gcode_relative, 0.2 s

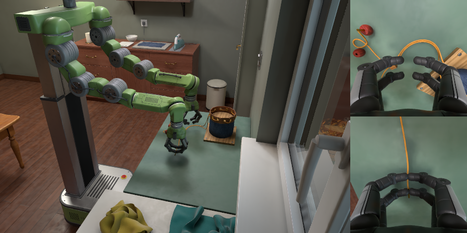R 641 -204 831, 1 0 -100, 100 5 1, 0, tips 19 -7 131, 18 5 131, -18 7 131, -18 -8 131. L 656 46 855, 1 -1 -100, 84 54 0, 17, tips 19 16 131, 18 -17 131, -18 -16 130, -18 16 130. Base. Camera 902 -1251 1638, -22 84 -49, 97 25 0

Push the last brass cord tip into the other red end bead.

T1 M100 (thumb) 0.0 2.2 -1.0
T1 M100 (index) 0.0 -2.5 -3.0
T1 M100 (middle) 0.0 -3.0 -3.0
T1 M100 (ring) 0.0 3.0 -3.5
T2 G91 G1 X0.0 Y0.0 Z0.0 A0.0 B0.0 C0.0 S16.5
